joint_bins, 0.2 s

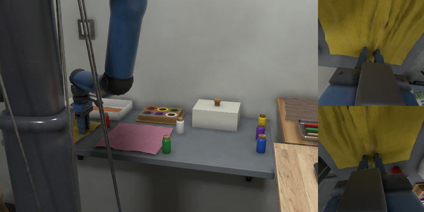R joints -42 12 75 0 -87 -38, 395 69 814, 0 0 -100, 98 -17 0, 24. L joints 7 0 90 0 -89 -107, 429 261 813, 0 1 -100, -98 18 0, 25. Torso joints 775. Base. Camera -855 -387 1360, 94 11 -33, 11 -99 -1

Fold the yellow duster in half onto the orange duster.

128 128 128 128 128 128 43 128 128 128 128 128 128 42 128 128 128 128
